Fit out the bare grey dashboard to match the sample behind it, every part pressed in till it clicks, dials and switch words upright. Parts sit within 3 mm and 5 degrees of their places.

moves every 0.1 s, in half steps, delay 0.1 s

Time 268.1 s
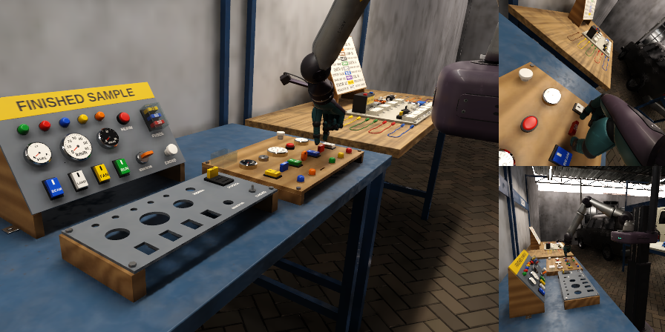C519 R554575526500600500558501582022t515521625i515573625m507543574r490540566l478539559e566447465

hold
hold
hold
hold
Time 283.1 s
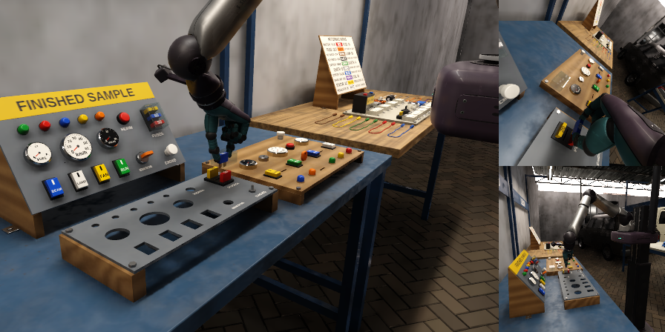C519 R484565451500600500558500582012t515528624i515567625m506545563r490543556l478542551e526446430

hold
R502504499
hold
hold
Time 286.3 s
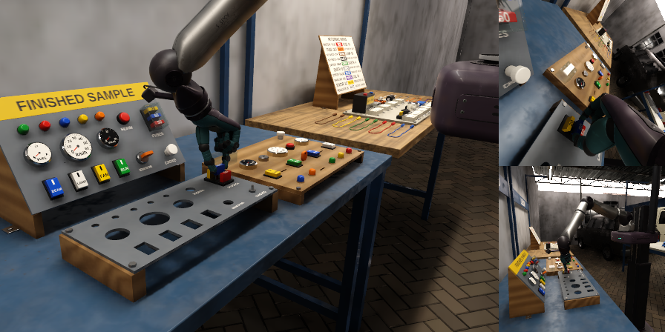C519 R483570451519597486557500582013t515528624i515567625m506545563r490543556l478542551e523458434

R497496503476500467500
R499498503482500475500
hold
hold
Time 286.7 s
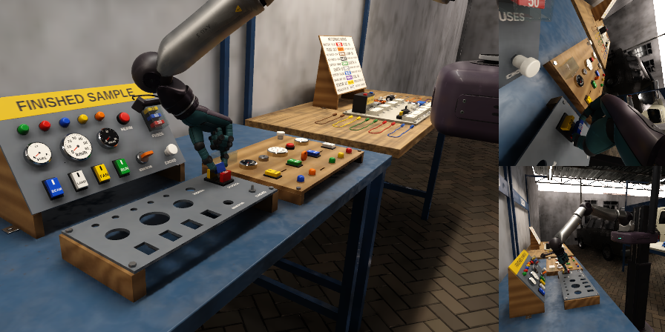C519 R483569451535590475558500582013t515528624i515567625m506545563r490543556l478542551e521467434

R503498501
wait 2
R502500499
R502502499
R502506499500502500500
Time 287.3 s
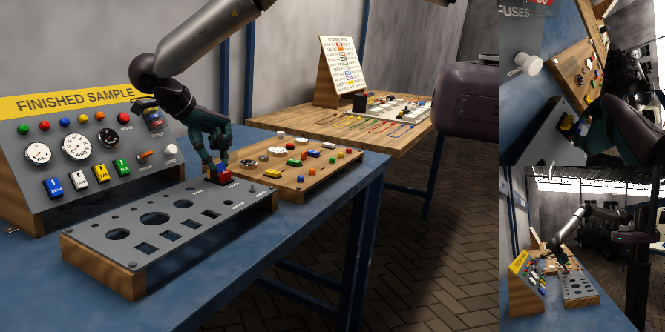C519 R483569451536590474557500582013t515528624i515567625m506545563r490543556l478542551e521468434

R502508499
hold
R504504500500498500500
hold
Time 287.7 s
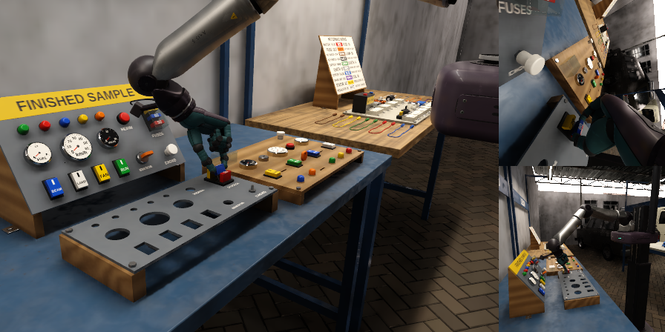C519 R483570451536590474558500581013t515528624i515567625m506545563r490543556l478542551e520469434

R504500500
hold
hold
R504496498507500510500
R505492498514500522500
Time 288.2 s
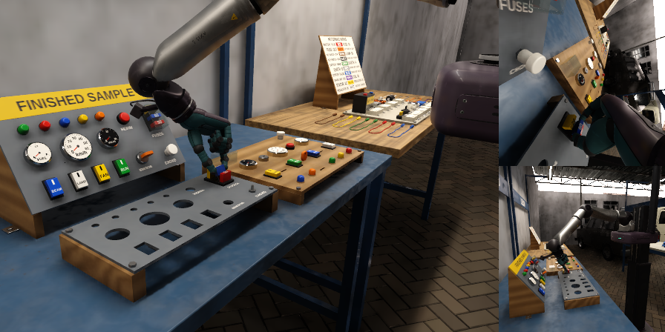C519 R483571451537590474557500582013t515528624i515567625m506545563r490543556l478542551e520468434

R509490496520500530500
R509488496523502536500e517424494
R511488495523502536500
R509488496522502534500
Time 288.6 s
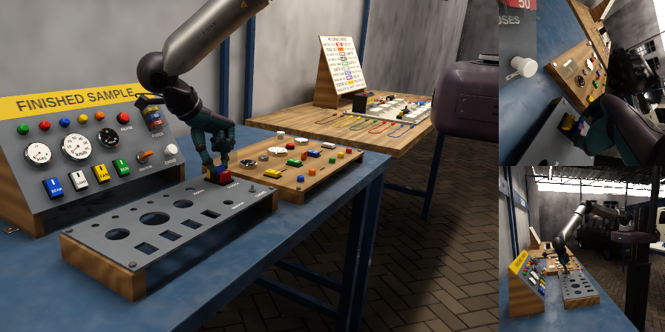C519 R483570451525595483557500582013t515528624i515567625m506545563r490543556l478542551e523460434

R509492496516502526500
hold
hold
hold
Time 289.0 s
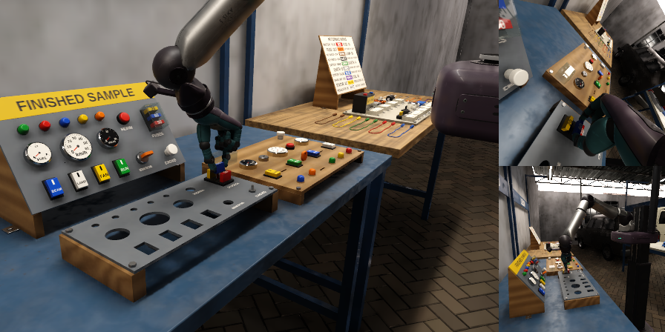C519 R483569450509599492558501581013t515528624i515567625m506545563r490543556l478542551e524452432

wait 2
R503500501
R503502503502500499500
R503506503
R503508503
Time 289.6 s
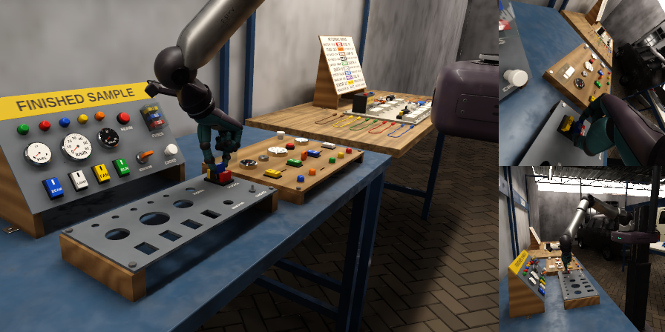C519 R483569451509599493558500581013t515528624i515567625m506545563r490543556l478542551e524452432

R504508500
R504504500500498500500
hold
hold
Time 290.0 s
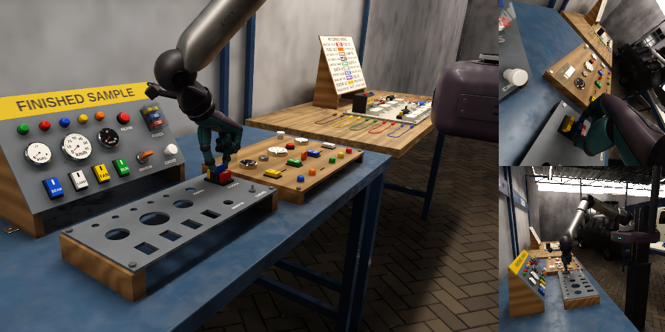C519 R484570451510599494558500582013t515528624i515567625m506545563r490543556l478542551e524453432

Rt502513497i502487497
hold
hold
R501500502491500489500
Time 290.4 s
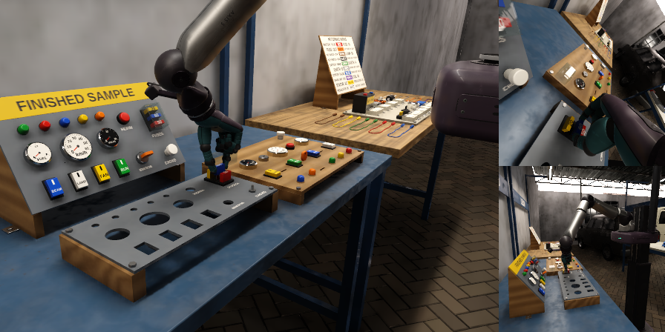C519 R484570451510599494558500582013t515528624i515566625m506545563r490543556l478542551e524453432

R497498503483500477500
R495498504477500469500
R494496505475500463500
R495494504474500461500
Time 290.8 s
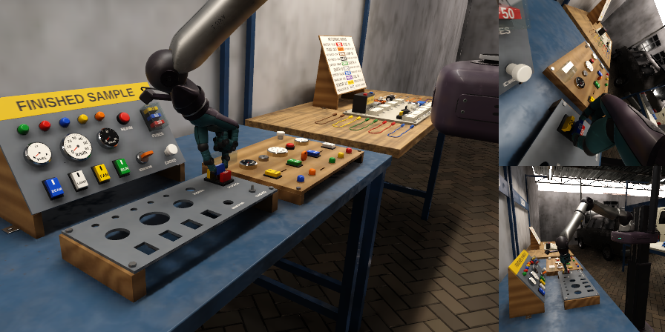C519 R483570451523596484557500582013t515528624i515567625m506545563r490543556l478542551e523459433

R495494504475502463500
R499496503479502474500
hold
hold
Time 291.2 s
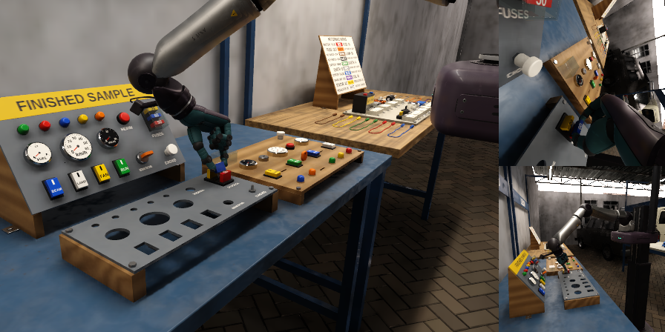C519 R483569451538589473558500581013t515528624i515567625m506545563r490543556l478542551e520469433

hold
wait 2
R502500499
R504502498
R504506498
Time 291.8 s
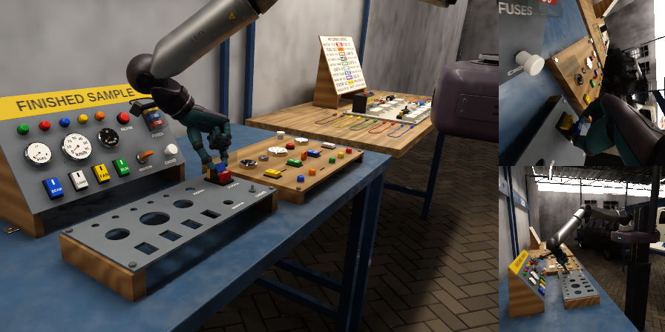C519 R483569451538588472558500581013t515528624i515567625m506545563r490543556l478542551e520469433

R504508500500502500500
R503508501500500500500
R503504501500498500500
hold
